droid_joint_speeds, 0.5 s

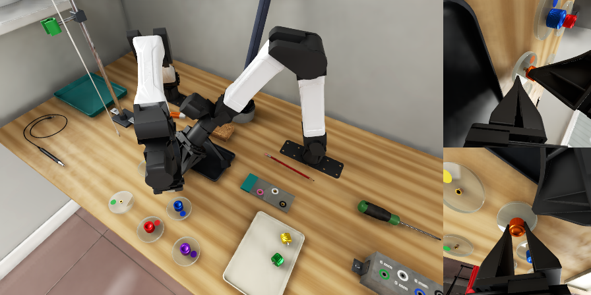R joints 41 42 67 67 91 -2, 378 -26 31, 6 3 -100, -68 73 -2, 24. L joints 65 18 129 -9 122 -59, 338 -13 19, 72 -29 -63, 59 -24 77, 0. Camera 618 311 634, -53 -35 -77, -54 84 -1

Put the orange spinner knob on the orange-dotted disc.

[-0.02, -0.48, 0.46, -0.34, -0.29, -0.57, 0.82, -0.01, -0.70, 0.51, 0.07, -0.20, -0.04, 1.00]
